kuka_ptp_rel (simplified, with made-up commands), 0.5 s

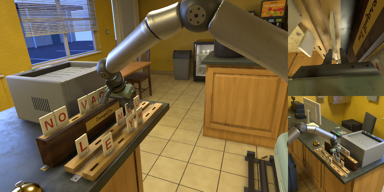R joints -11 53 -16 71 -20 59 102, 684 -88 68, 0 -50 -87, 100 0 0, 24. Torso joints 585. Base. Camera 253 573 405, 44 -83 -35, -89 -45 -7

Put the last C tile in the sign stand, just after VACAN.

PTP_REL {A1 -0.01, A2 0.04, A3 -0.01, A4 0.01, A5 -0.03, A6 -0.05, A7 0.04}
GRIP(4.7)
